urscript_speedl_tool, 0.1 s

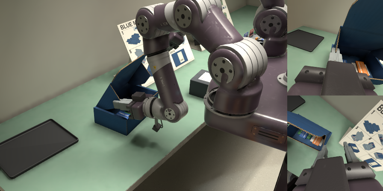R 53 474 1103, -60 77 23, -6 -33 94, 54. L -87 582 891, -83 23 51, 52 0 85, 2. Base. Camera 701, 0 52 85, 100 0 0

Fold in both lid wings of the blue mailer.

speedl(in_tool([0.111, 0.081, -0.037, 0.49, -0.60, -0.85]), a=5) # right
rq_move(108) # right
speedl(in_tool([0.000, 0.000, 0.000, 0.00, 0.00, 0.00]), a=5) # left
rq_move(255) # left
set_base([0.000, 0.000, 0.00])
